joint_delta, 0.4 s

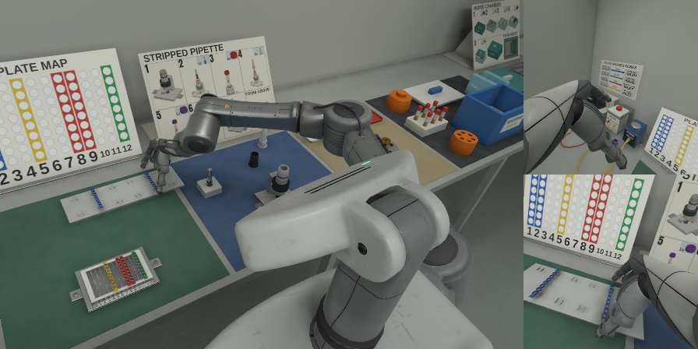R joints 81 41 -79 75 -110 43 -111, 746 -5 36, -1 41 -91, 100 0 -1, 64, tips 10 -4 134, 16 106 136, 7 47 80, -11 43 71. L joints -12 104 58 133 -116 89 -62, 476 394 390, 77 -14 -62, -40 -86 -31, 104, tips 9 10 133, 25 -112 135, 6 -113 135, -11 -113 131. Torso joints 592. Base. Camera -60 221 765, 61 -45 -65, -51 -85 11

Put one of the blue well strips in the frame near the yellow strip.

R491497498499488489507499t500500500m500500499r500500500 B500500500
